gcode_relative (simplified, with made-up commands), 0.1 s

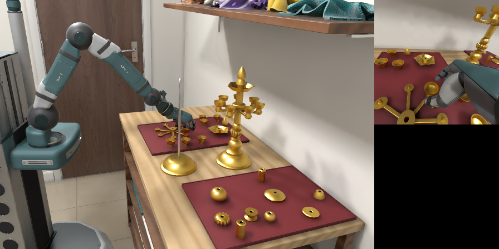R 621 170 56, 18 47 -87, 94 -34 1, 33, tips 15 14 124, 15 80 125, 6 44 74. Base. Camera 561 -1132 619, 5 92 -39, 100 -4 3

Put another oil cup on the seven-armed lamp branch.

G91 G1 X2.0 Y-10.3 Z4.6 A0.0 B0.0 C-1.3 S32.5
